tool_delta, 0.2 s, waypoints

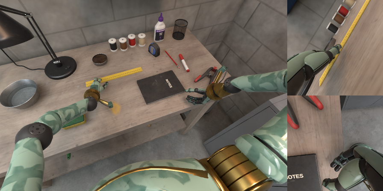R 200 526 334, -74 47 49, 39 88 -26, 28, tips 13 19 105, 17 60 106, 3 60 105. L -237 597 403, -20 92 33, 7 34 -94, 13, tips 58 -73 73, 25 -96 99, 5 -103 105. Camera 587, 0 85 53, 100 0 0

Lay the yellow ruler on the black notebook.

R500500501t501501499i500500500m500500500 L468509505499500500499t501499499i500502501m500502501
